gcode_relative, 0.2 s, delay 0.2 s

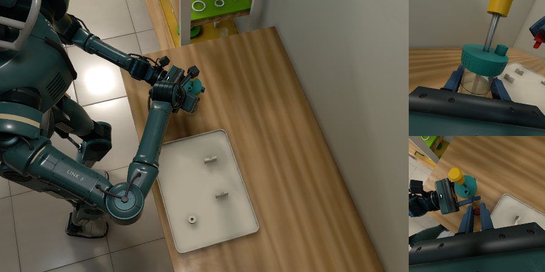R 465 4 190, 27 44 -86, 86 -51 1, 14. L 499 70 90, 89 -44 -9, -44 -90 0, 53. Base. Camera 453 -699 1404, 5 43 -90, 100 -2 4

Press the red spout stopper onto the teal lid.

T1 G91 G1 X-1.1 Y5.5 Z-0.2 A0.0 B0.0 C1.0 S0.0
T2 G91 G1 X0.0 Y0.0 Z0.0 A0.0 B0.0 C0.0 S43.3
